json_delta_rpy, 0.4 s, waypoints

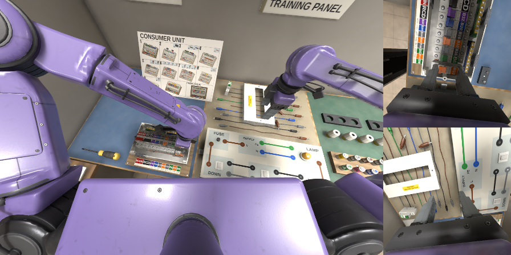R 401 -299 190, 0 0 -100, -98 20 0, 57. L 292 44 101, 4 20 -98, 98 -20 0, 44. Base. Head 0 64. Camera 112 0 618, 44 0 -90, -1 -100 0

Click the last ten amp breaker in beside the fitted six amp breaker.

{"right": {"position": {"x": -0.3, "y": 0.1, "z": 0.1}}, "left": {"position": {"x": 0.3, "y": 2.6, "z": -4.5}, "rotation": {"roll": 0.0, "pitch": -0.1, "yaw": 0.0}, "grip": 0.36}, "base": {"forward": 0.1, "left": 0.0, "turn_left": 0.0}}
